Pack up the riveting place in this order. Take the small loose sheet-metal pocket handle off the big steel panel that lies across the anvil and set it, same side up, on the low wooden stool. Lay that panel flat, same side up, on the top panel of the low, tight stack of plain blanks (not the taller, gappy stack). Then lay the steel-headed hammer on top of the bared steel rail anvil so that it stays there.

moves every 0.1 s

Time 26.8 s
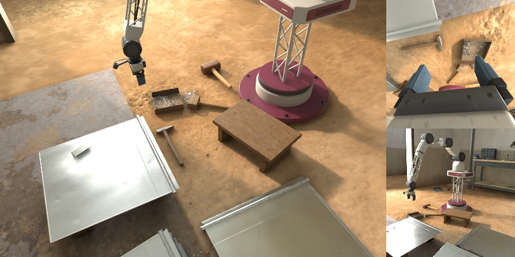C545 R412742583500600500457500590094e470547600

R500500500500500500460
R502501496500499501460
R504504491499497502460
R509509480499492505460
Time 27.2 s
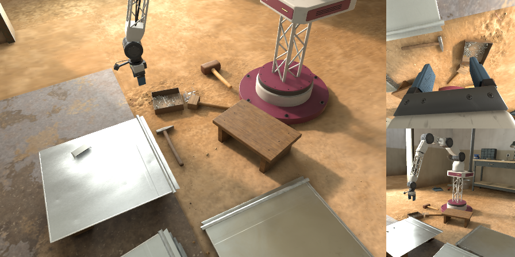C545 R413743580498600499455500589067e470548598

R515515469498488509462
R522520456497482514500
R525523447496478518500
R527525441497474522500
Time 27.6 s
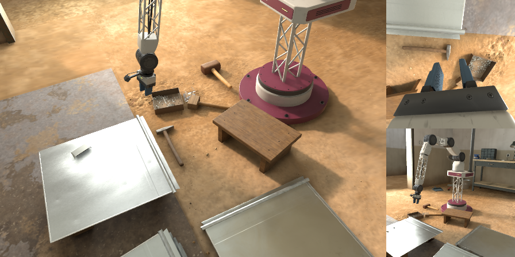C545 R423751561478597491433492574036e475552586

R527526440498473525500
R528525440500473528500
R527524440502473530500
R527523440504475532500e521543446
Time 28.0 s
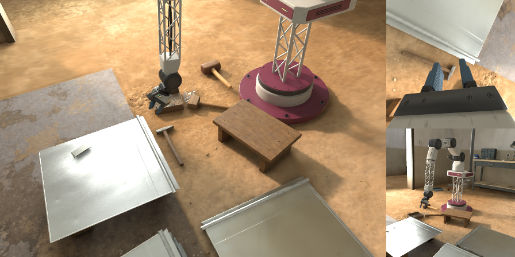C545 R435761537448582476419461543036e484565566

R527523441506478534500
R529523441507481535500
R529523441507484536500
R529522440507487535500
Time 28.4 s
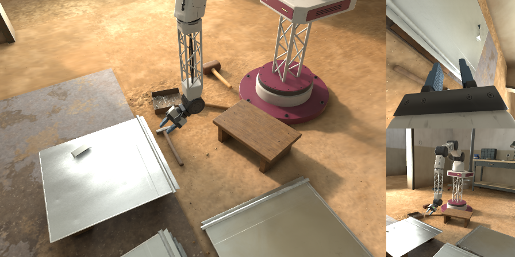C545 R446770515424555465436426522036e497586543

R530523441507490533500
R529523440506493531500
R530524441505495529500
R527525442504497526500
